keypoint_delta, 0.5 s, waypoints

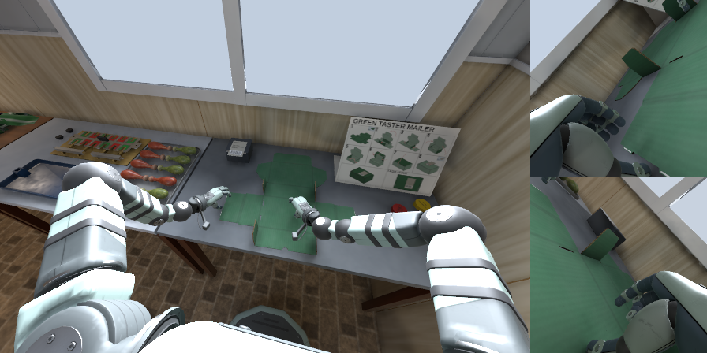R 116 669 404, -14 91 38, -32 -41 85, 32, tips 13 9 105, 12 70 105, 5 37 62, -8 34 56. L -175 671 442, 27 90 33, -56 43 -71, 48, tips 13 -9 105, 18 -70 106, 4 -70 105, -10 -70 102. Base. Camera 697, 0 76 65, 100 0 0

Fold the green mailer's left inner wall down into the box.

R500505500502502497500498504t500496500m500500500r500500500 L504501504502498503497503496t500501499i500500500m500500500r500500500 B500500500
